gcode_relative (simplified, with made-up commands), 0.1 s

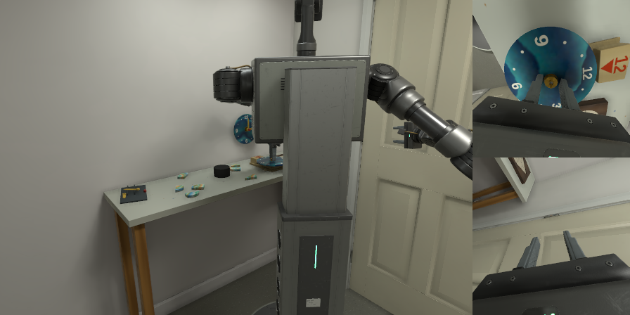R 311 -480 234, 97 16 -17, 17 3 99, 48. L 595 34 63, 0 0 -100, 98 18 0, 33. Base. Camera -994 248 504, 96 -1 -26, -1 -100 -2

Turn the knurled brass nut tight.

T2 G91 G1 X0.0 Y0.0 Z0.0 A0.0 B-0.1 C12.0 S33.0
